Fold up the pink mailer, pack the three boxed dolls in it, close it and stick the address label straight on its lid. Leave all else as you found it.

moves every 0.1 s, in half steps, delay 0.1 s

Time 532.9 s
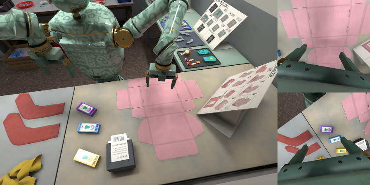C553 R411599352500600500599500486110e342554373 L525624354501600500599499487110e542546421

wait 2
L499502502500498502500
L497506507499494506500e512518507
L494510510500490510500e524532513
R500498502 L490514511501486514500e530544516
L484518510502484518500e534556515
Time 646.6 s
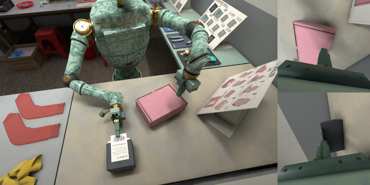C553 R472651300517505402499600505000e397634378 L550636349484598492549500413000e575588424

R499492502
R499484506
R498478511
R497468513
R497460513
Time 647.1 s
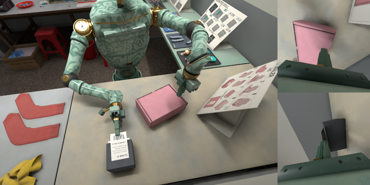C553 R472647301517505402499600505000e395633378 L550636349484598492548500413000e575588424

R496444517
R497438521e482478492
R498456517e488482493
Re495492497
hold
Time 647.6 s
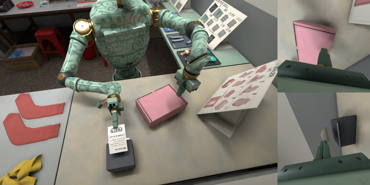C553 R471636305517505402499600505000e392630377 L550636349484598492548500413000e575588423

hold
R532486530
R565476561500498500500
R584478579500492500500
R586488581502486501500e554522502
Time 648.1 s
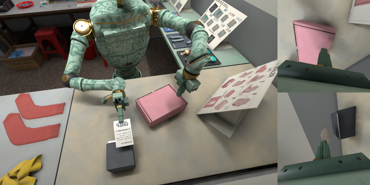C553 R482633315519505402499600505000e400634377 L550636349484598492549500413000e575588423

R584496581504482501500e552516502
R587498582502482501500e554516504
R587500582502480501500e557518507
R586500581504480501500e560518509
R586500581504480501500e562516510
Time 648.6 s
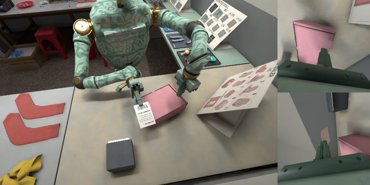C553 R505633335535509407496600508000e415639379 L550636349484598492549500413000e575588423

R587500584504480501500e567512513
R585500583502482501500e567510515
R580500578502482501500e563506516
R551500550502488500500
R519498518
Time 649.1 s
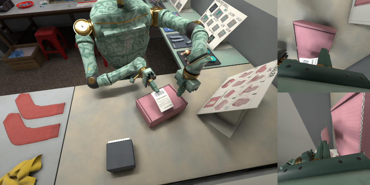C553 R525633354548512413494599510000e430641382 L550636349484598492549500413000e575588423

hold
hold
hold
hold
R500498502e500488492
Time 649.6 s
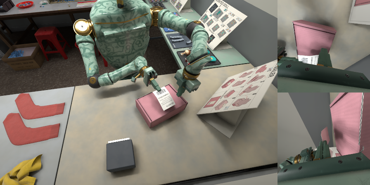C553 R525633354548512413494599511000e430641382 L550636349484598492549500413000e575588423

Re501470479
Re501456471
Re503450469
Re503462477
hold
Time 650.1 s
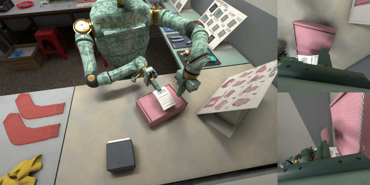C553 R525633354548512413495599510000e431632376 L550636349484598492549500413000e575588423

hold
hold
R501518504500500502500
R501534506 L496500499
R498540509 L477510489
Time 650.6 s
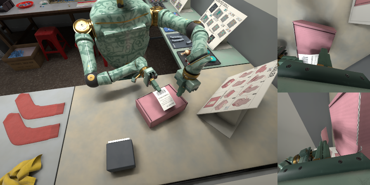C553 R525637355548513413494599511000e431633377 L550636349484598492548500413000e574588423

R494532510 L454522480
R492530510 L443534474
R494524510e495506503 L445538474
R496518509e496504501 L451542474
R496512507 L455544475
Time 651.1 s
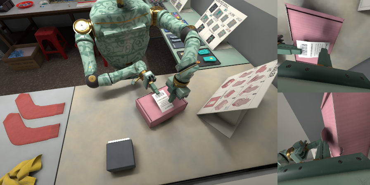C553 R524644357548512413494599511000e430635379 L538645342484598492548501413000e564592417

L472538484
L488526494
R500498502 L500516500
L500512502
hold
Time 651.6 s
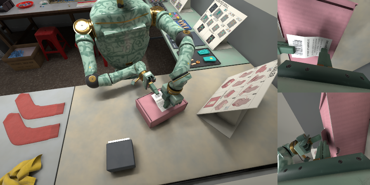C553 R524645357548513413493599511000e430636379 L534651340484598492548500413000e560596415

R500498502500498500513
hold
R499498504
R494496510
R488496519
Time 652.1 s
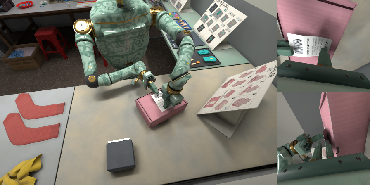C553 R523645358549513414493599511013e429636379 L534651340485598492548500413000e560596415

R481496533
R478498538
R486498528
hold
hold
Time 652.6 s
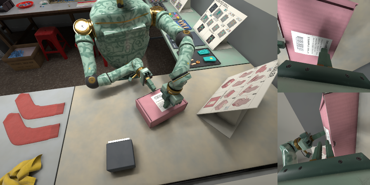C553 R519644365549513414493599511013e428640381 L534651340485598492548500413000e560596415

hold
R500500500
hold
R486496501500500500517 L499496502
R464488504e472500494 L497480505
R445482509e457500493 L490470519
R439478510e452500495 L477474544
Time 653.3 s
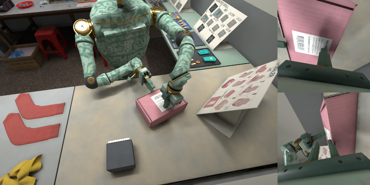C553 R515643365549513414493599511030e422640380 L533649341485598492548500413000e562595415

R451482509e461500499 L469492561500498500528
Re480500501 L466508565
R494498501 L473518551500500500500
L488520527
L496520507
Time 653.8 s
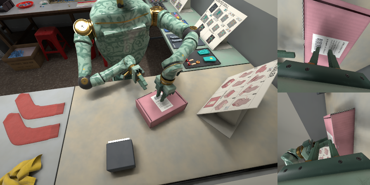C553 R507640367549513414493599511030e417640380 L526649354485598491549499413028e571594421

L500518500
L500514500
hold
hold
hold
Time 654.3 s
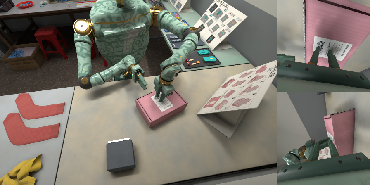C553 R507640367549513414493599511030e417640380 L526652354485598491549499413028e571596421

hold
R494492499 L503474503
R489482498 L508442506502500500522
R485476499 L522422513
R486476501 L538430524
R486478501 L550440529
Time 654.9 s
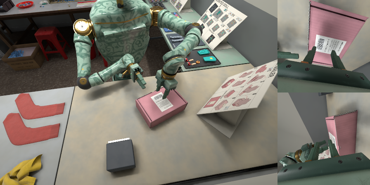C553 R504636367549513414493599511030e415640380 L531639356485598491549499413050e575588424

R488480501 L555446532
R486480501 L557446534
R486480501 L552448531
R492486500e497494495 L533468519
Re501494496 L512488507
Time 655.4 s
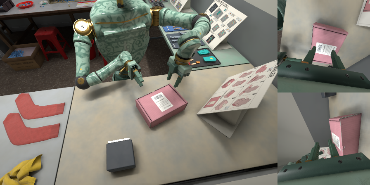C553 R501632367549513414493599511030e413639379 L544626364485598491549499413050e584582433

hold
hold
hold
hold
hold
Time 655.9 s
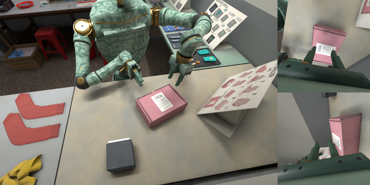C553 R502632367549513414493599511030e413638379 L544626364485599491549500413050e584582433

hold
R499498502
hold
hold
hold
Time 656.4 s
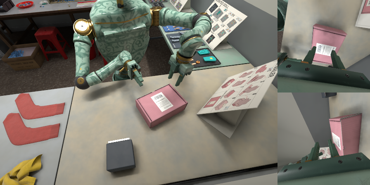C553 R501632367549513414493599511030e413639379 L544626364485599491549500413050e584582433

done
